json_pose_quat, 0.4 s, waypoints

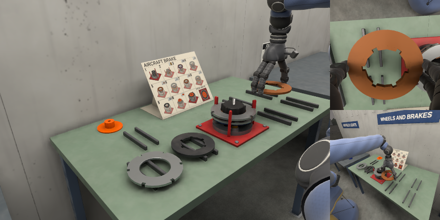R 203 -808 153, 1 1 -100, 60 80 2, 145, tips 0 -84 177, 15 84 177, -15 84 176. Base. Camera 244 291 513, 34 -85 -41, -94 -35 -4
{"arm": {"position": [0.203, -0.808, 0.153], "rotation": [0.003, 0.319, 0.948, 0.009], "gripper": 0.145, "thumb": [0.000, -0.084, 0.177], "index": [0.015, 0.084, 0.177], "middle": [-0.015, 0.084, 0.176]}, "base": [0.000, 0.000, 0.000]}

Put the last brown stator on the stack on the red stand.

{"arm": {"position": [0.318, -0.700, 0.188], "rotation": [0.005, 0.274, 0.962, 0.006], "gripper": 0.130, "thumb": [0.000, -0.047, 0.180], "index": [0.015, 0.054, 0.182], "middle": [-0.015, 0.055, 0.181]}}
